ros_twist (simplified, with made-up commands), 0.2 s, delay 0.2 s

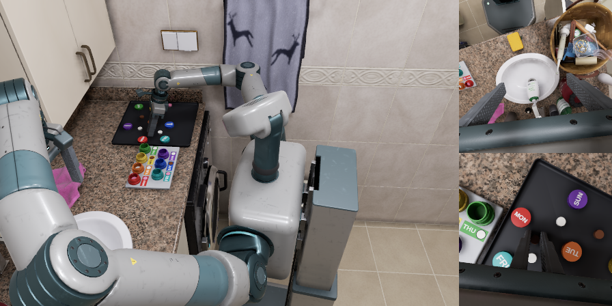R 617 -503 900, 30 16 -94, 46 -89 0, 19. L 476 216 1300, 0 0 -100, 0 100 0, 128. Base. Camera -9 654 1918, 17 -72 -67, -98 -22 -1

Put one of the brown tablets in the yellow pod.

right_twist: {linear: {x: 0.001, y: 0.005, z: 0.072}, angular: {x: 0.00, y: 0.00, z: 0.00}}
right_gripper: {position: 0.013}
left_twist: {linear: {x: 0.000, y: 0.000, z: 0.000}, angular: {x: 0.00, y: 0.00, z: 0.00}}
left_gripper: {position: 0.128}
cmd_vel: {linear: {x: 0.000, y: 0.000}, angular: {z: 0.00}}
